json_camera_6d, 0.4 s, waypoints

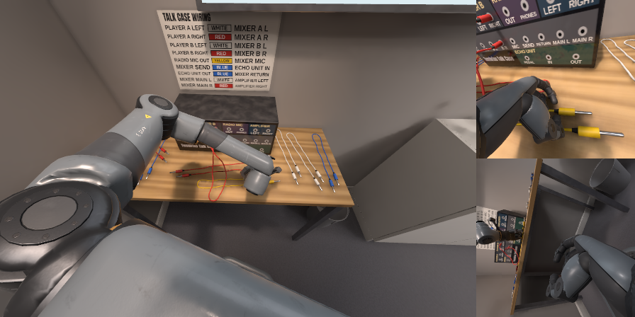R 144 512 499, -82 -54 18, 40 -32 86, 12, tips 18 26 108, 26 66 109, 6 44 75, -13 40 67. L 84 93 741, 35 46 82, 54 62 -57, 11, tips 18 -27 107, 26 -66 109, 6 -44 75, -13 -40 67. Base. Head 21 52. Camera 1439, 0 -62 -79
{"right": {"position": [0.144, 0.512, 0.499], "rotation": [0.406, -0.776, -0.482, 0.405, -0.320, 0.857], "gripper": 0.012, "thumb": [0.018, 0.026, 0.108], "index": [0.026, 0.066, 0.109], "middle": [0.006, 0.044, 0.075], "ring": [-0.013, 0.040, 0.067]}, "left": {"position": [0.084, 0.093, 0.741], "rotation": [0.769, -0.638, 0.032, 0.537, 0.618, -0.574], "gripper": 0.011, "thumb": [0.018, -0.027, 0.107], "index": [0.026, -0.066, 0.109], "middle": [0.006, -0.044, 0.075], "ring": [-0.013, -0.040, 0.067]}, "base": [0.000, 0.000, 0.000], "head": [0.368, 0.909]}

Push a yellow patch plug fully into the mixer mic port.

{"right": {"position": [0.144, 0.512, 0.500], "rotation": [0.406, -0.777, -0.482, 0.404, -0.320, 0.857], "gripper": 0.013, "thumb": [0.017, 0.026, 0.108], "index": [0.025, 0.067, 0.109], "middle": [0.006, 0.044, 0.075], "ring": [-0.013, 0.040, 0.067]}, "left": {"position": [0.084, 0.093, 0.742], "rotation": [0.770, -0.638, 0.034, 0.538, 0.619, -0.573], "gripper": 0.004, "thumb": [0.017, -0.031, 0.107], "index": [0.025, -0.058, 0.109], "middle": [0.006, -0.043, 0.075], "ring": [-0.013, -0.040, 0.067]}, "base": [0.000, 0.000, 0.000], "head": [0.365, 0.909]}
